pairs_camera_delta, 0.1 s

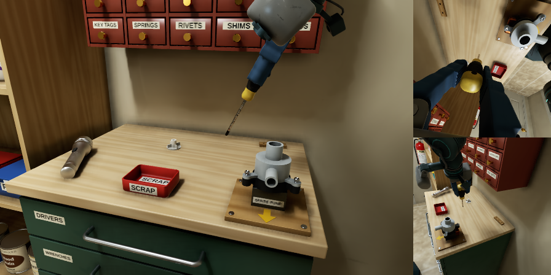R 98 -117 483, -38 72 58, -35 46 -81, 31. Camera 284, 3 -94 -34

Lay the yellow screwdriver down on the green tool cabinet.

position x=-24 y=+23 z=+57 rotation rx=+0.4 ry=+8.0 rz=+12.7 grip=-3
